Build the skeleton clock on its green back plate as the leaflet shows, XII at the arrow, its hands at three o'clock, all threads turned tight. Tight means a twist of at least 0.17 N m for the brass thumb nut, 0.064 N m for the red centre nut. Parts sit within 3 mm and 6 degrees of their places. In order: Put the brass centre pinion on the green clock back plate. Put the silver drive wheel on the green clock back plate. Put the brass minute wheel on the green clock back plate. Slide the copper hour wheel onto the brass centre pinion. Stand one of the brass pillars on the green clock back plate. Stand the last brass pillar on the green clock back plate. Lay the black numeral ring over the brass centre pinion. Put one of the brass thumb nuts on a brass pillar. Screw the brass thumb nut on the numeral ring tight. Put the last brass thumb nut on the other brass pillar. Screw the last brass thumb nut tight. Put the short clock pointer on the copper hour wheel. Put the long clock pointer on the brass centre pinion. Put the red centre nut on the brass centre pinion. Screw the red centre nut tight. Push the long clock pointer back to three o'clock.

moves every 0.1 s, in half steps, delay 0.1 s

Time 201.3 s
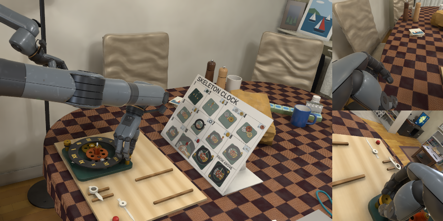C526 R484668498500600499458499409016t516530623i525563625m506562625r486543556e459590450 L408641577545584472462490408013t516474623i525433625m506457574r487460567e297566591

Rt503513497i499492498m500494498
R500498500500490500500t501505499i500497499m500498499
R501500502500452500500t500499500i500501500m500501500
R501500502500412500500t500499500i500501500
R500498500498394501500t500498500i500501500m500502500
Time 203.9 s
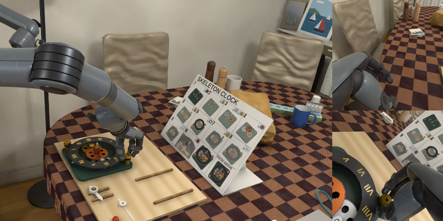C526 R483667498500600500562500579022t517527624i525565625m506566625r487540567e454563412 L408641576545584472462490408013t516474623i525433625m506457574r487460567e297565591

R500500500500506500500t500504500m500494500
R499500498500510500500t500503499i499494498m500498499
R497502499500538500500t501508497i499491498m500497497r500500498
R498502501500568500500t501511497i499490498m500496497r500500497
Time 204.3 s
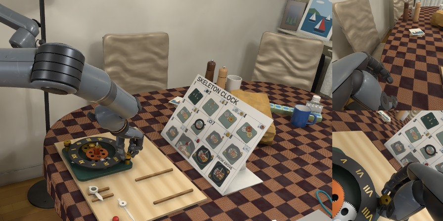C526 R483667498500600500565500576018t517529624i525564625m506563626r487540567e454563412 L408641576545584472462490408013t516474623i525433625m506457574r487460567e297565591

R500500500501588497500t502512496i499489497m500494497
R500498500501600497500t502514496i499489497m500493497r500500497
R501500502501608497500r500500497
R501498502501612497500e520526586
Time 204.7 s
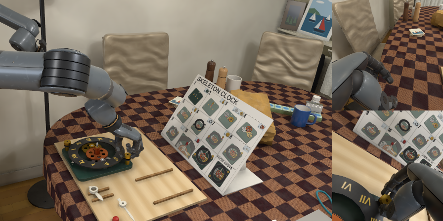C526 R483668498499600500597501525016t516530623i525562625m506562624r487540563e457568419 L408641576545585472462490408013t516474623i525433625m506457574r487460567e297565591

R500498500501612497500t503515496m500494498r500500497
R500498500501610497500
R500498500502610499500
R500498500502610499500r500501498
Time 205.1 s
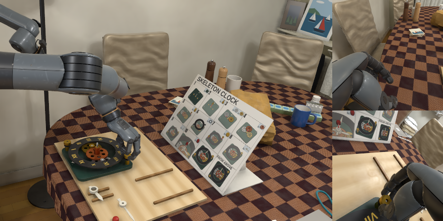C526 R484668498500600500584500446016t516530623i525562625m506562624r487540560e460574435 L408641577545585472462490408013t516474623i525433625m506457574r487460567e297566591

R501498502502610499500
R501498502502608499500
R500498500502608499500r500501499
R500498500502608499500
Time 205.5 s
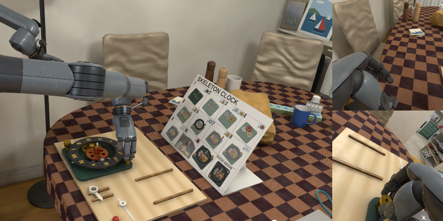C526 R484668498500600500517500401016t516530623i525562625m506562624r487541558e460584447 L408641576545585472461490408013t516474623i525433625m506457574r487460567e297565591

R501498502502588499500
R501498502502546499500
hold
hold
